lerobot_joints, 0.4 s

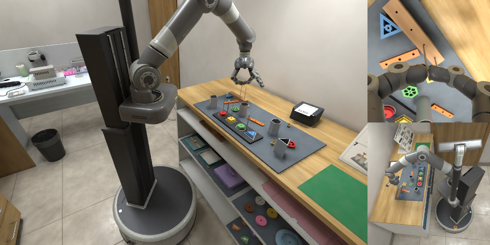R joints -36 39 15 87 -33 61 39, 510 444 126, 9 0 -100, 100 3 9, 0, tips 0 -13 157, 30 112 167, 0 8 159, -30 113 167. Torso joints 774. Base. Camera 406 -703 605, -20 79 -58, 97 23 -2
{"j1.pos": -35.9, "j2.pos": 39.2, "j3.pos": 14.7, "j4.pos": 87.3, "j5.pos": -32.7, "j6.pos": 60.5, "j7.pos": 38.8, "grip.pos": 0, "thumb_x.pos": 0.0, "thumb_y.pos": -13.4, "thumb_z.pos": 156.8, "index_x.pos": 30.3, "index_y.pos": 112.3, "index_z.pos": 166.6, "middle_x.pos": 0.0, "middle_y.pos": 8.0, "middle_z.pos": 159.2, "ring_x.pos": -30.3, "ring_y.pos": 112.7, "ring_z.pos": 166.9, "t1.pos": 774.4, "forward.pos": 0.0, "left.pos": 0.0, "turn_left.pos": 0.0}

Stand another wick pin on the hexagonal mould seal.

{"j1.pos": -31.8, "j2.pos": 30.9, "j3.pos": 15.4, "j4.pos": 91.6, "j5.pos": -31.4, "j6.pos": 64.8, "j7.pos": 32.7, "grip.pos": 0, "thumb_x.pos": 0.0, "thumb_y.pos": -10.5, "thumb_z.pos": 155.2, "index_x.pos": 30.3, "index_y.pos": 99.1, "index_z.pos": 174.7, "middle_x.pos": 0.0, "middle_y.pos": 2.9, "middle_z.pos": 156.3, "ring_x.pos": -30.3, "ring_y.pos": 99.6, "ring_z.pos": 174.8, "t1.pos": 774.4, "forward.pos": 0.0, "left.pos": 0.0, "turn_left.pos": 0.0}
